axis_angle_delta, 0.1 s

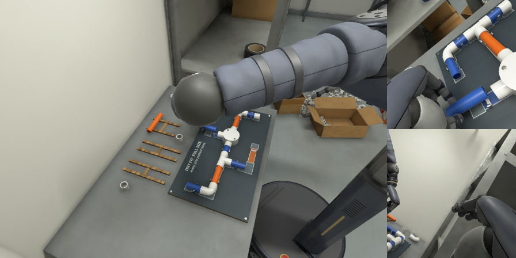R 260 -102 151, 61 61 -50, 36 35 86, 96, tips 15 -12 123, 21 106 124, 4 106 125, -13 107 122, -28 104 102. L 441 310 47, -2 0 -100, -51 86 1, 6, tips 15 -32 124, 15 -61 125, 7 -45 63, -10 -43 56, -22 -41 51. Camera -36 718 700, 54 -41 -73, -61 -79 -1

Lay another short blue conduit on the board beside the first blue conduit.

right position: -0.1 0.0 0.0; rotation: -0.08 -0.67 -0.74 0.1; thumb: 0.0 0.0 0.0; index: 0.0 0.0 0.0; middle: 0.0 0.0 0.0; ring: 0.0 0.0 0.0; little: 0.0 0.0 0.0
left position: -0.1 0.1 -0.3; rotation: -0.57 -0.82 0.01 0.5; gripper: 0.0; thumb: 0.2 -1.8 -0.6; index: 0.3 1.7 -0.6; middle: 0.0 0.0 0.0; ring: 0.0 0.0 0.0; little: 0.1 0.1 0.0
